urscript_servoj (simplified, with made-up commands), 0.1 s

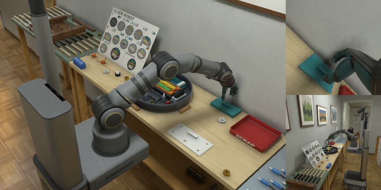R joints 15 52 3 65 14 28 -24, 672 -104 77, 0 0 -100, 100 0 0, 53, tips 13 6 104, 18 71 105, 3 72 105. Torso joints 558. Base. Camera -392 -712 922, 53 61 -59, 76 -65 1
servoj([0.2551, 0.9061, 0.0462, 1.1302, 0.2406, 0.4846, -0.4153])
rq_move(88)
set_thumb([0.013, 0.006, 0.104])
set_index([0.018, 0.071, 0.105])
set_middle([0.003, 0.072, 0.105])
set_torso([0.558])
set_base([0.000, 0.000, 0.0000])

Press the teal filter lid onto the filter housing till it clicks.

servoj([0.2631, 0.9493, 0.0587, 1.1327, 0.2444, 0.4401, -0.4318])
rq_move(159)
set_thumb([0.013, 0.018, 0.104])
set_index([0.018, 0.059, 0.105])
set_middle([0.003, 0.060, 0.105])
set_base([0.000, 0.000, 0.0001])
